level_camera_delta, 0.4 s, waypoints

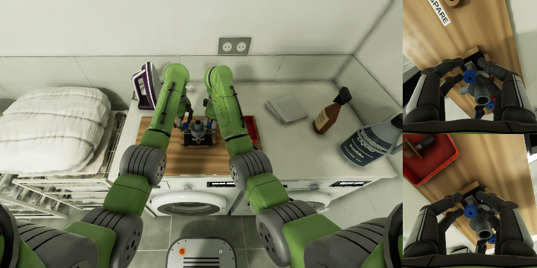R 57 617 484, 0 100 0, -50 0 -87, 25, tips 18 -21 146, 18 19 146, -18 23 147, -18 -21 146. L -86 616 496, 0 100 0, 50 0 87, 25, tips 18 21 146, 18 -20 146, -18 -22 147, -18 22 146. Base. Head 0 54. Camera 744, 0 82 58, 100 0 0

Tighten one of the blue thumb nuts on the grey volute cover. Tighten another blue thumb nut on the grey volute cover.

R502500516500391500504t500498500i500503501m500501500r500499500 L498500484500391500504t500501500i500497501m500497500r500501500 B500500500
